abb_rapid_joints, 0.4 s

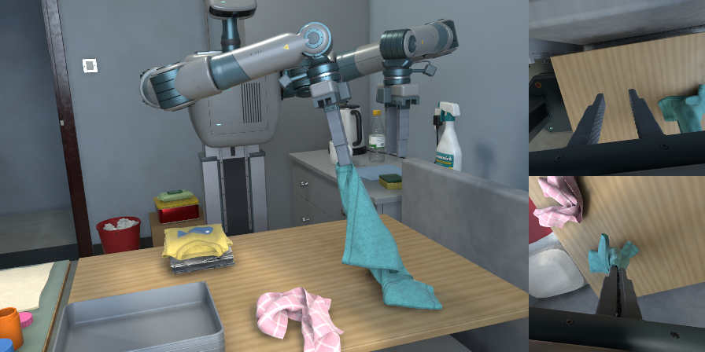R joints 91 -1 -75 68 77 -91 7, 709 131 265, 22 15 -96, -86 50 -11, 3. L joints 115 56 -110 111 103 -86 -35, 554 330 241, 0 0 -100, 100 5 0, 41. Torso joints 682. Base. Camera 1679 -246 478, -95 20 -23, 21 98 -5
T_ROB_R: MoveAbsJ [91.2,-0.7,-74.7,68.2,76.8,-91.4,6.9], vmax, fine, tool0;
T_ROB_R: g_MoveTo 2.6;
T_ROB_L: MoveAbsJ [114.6,55.7,-109.7,110.9,102.9,-85.7,-34.8], vmax, fine, tool0;
T_ROB_L: g_MoveTo 40.6;
Set_torso [682.2];
Set_base [0.0,0.0,0.0];

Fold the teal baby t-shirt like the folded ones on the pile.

T_ROB_R: MoveAbsJ [98.5,-1.3,-72.6,67.2,85.7,-100.6,-4.4], vmax, fine, tool0;
T_ROB_R: g_MoveTo 5.5;
T_ROB_L: MoveAbsJ [115.1,57.7,-109.7,113.4,102.7,-86.3,-34.3], vmax, fine, tool0;
Set_torso [683.2];
Set_base [0.0,0.2,0.0];
